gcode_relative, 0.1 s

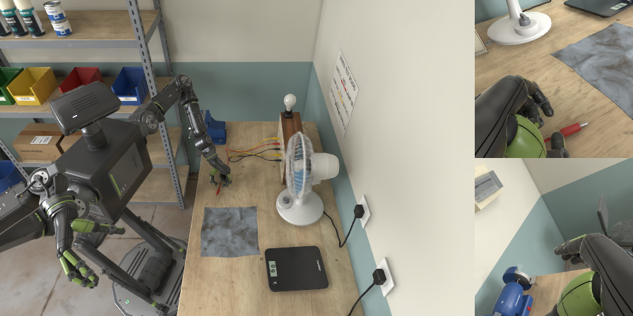R 344 -358 1375, 89 10 -45, 13 -99 5, 96, tips 15 -12 123, 21 106 124, 4 106 125, -13 107 122, -28 104 102. L 332 268 874, 3 -49 -87, -100 -4 -1, 12, tips 18 -28 107, 17 -66 108, 6 -44 74, -10 -40 66, -22 -39 60. Base. Camera 720 -561 1977, -24 66 -71, 95 32 -2

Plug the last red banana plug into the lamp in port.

T2 G91 G1 X-0.9 Y-6.0 Z-8.3 A0.1 B0.2 C-0.2 S11.8
